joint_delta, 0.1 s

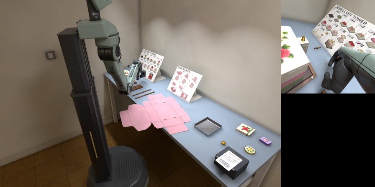R joints -65 22 91 -3 -75 15, 333 595 50, -10 8 -99, 62 79 0, 13, tips 22 33 129, 23 79 131, 8 52 89, -13 48 80. Torso joints 628. Base. Camera 137 -1033 824, 10 86 -50, 99 -15 -5

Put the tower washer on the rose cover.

R504562377497556422501t500500500i500500500m500500500r500500500 B500500500
